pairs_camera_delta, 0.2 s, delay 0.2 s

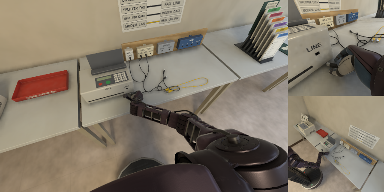R -77 -7 783, -54 0 84, 67 -61 42, 14, tips 13 21 105, 13 59 105, 5 36 62, -8 34 56, -18 33 50. Base. Head -19 55. Camera 656, 0 -57 -82

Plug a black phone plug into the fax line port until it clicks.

position x=+0 y=+3 z=+3 grip=+1 index index_x=+0 index_y=+0 index_z=+0 middle middle_x=+0 middle_y=+1 middle_z=-1 ring ring_x=+0 ring_y=+0 ring_z=+0 little little_x=+0 little_y=+0 little_z=+0 | base forward=+0 left=+0 turn_left=+0.0
